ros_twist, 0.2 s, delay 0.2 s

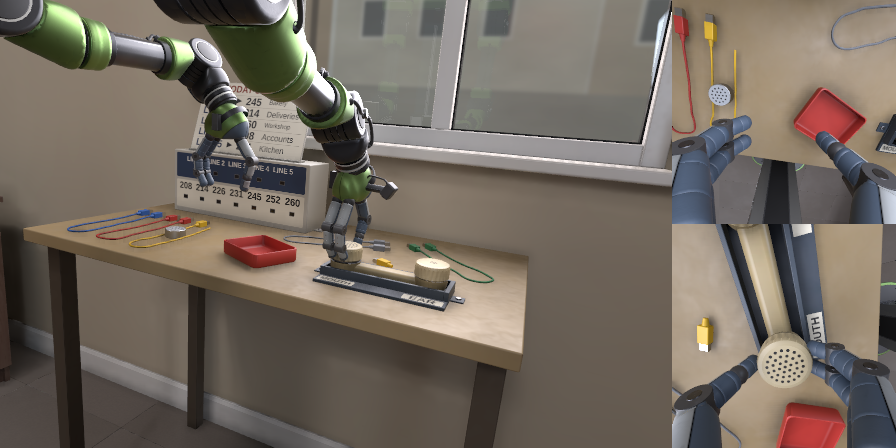R 501 -165 855, 0 0 -100, -100 4 0, 49, tips 0 -34 145, 12 32 146, -12 33 147. L 487 117 939, 0 0 -100, 18 -98 0, 70, tips 0 44 145, 12 -43 146, -12 -43 146. Base. Camera -194 -509 1066, 86 46 -21, 49 -87 8

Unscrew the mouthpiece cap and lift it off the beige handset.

right_twist: {linear: {x: 0.000, y: 0.000, z: 0.000}, angular: {x: -0.01, y: 0.01, z: -0.40}}
right_gripper: {position: 0.054}
right_thumb: {thumb_x: 0.000, thumb_y: -0.031, thumb_z: 0.003}
right_index: {index_x: 0.000, index_y: 0.027, index_z: 0.003}
right_middle: {middle_x: 0.000, middle_y: 0.029, middle_z: 0.003}
left_twist: {linear: {x: 0.000, y: 0.000, z: 0.000}, angular: {x: 0.00, y: 0.00, z: 0.00}}
left_gripper: {position: 0.070}
left_thumb: {thumb_x: 0.000, thumb_y: 0.000, thumb_z: 0.000}
left_index: {index_x: 0.000, index_y: 0.000, index_z: 0.000}
left_middle: {middle_x: 0.000, middle_y: 0.000, middle_z: 0.000}
cmd_vel: {linear: {x: 0.000, y: 0.000}, angular: {z: 0.00}}
